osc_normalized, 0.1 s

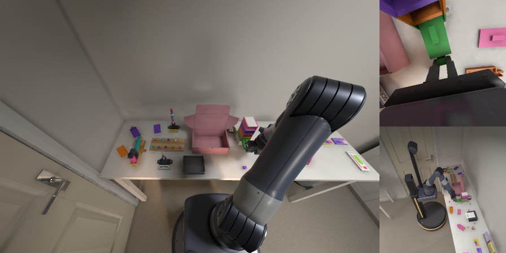R 422 -215 69, 26 0 -97, -1 -100 0, 19. Base. Head 0 49. Camera 19 153 752, 66 0 -75, 0 -100 0

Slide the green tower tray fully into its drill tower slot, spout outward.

[0.060, -0.004, -0.001, 0.000, 0.000, 0.000, 1.00, 0.000, 0.000, 0.000, 0.000, 0.000]
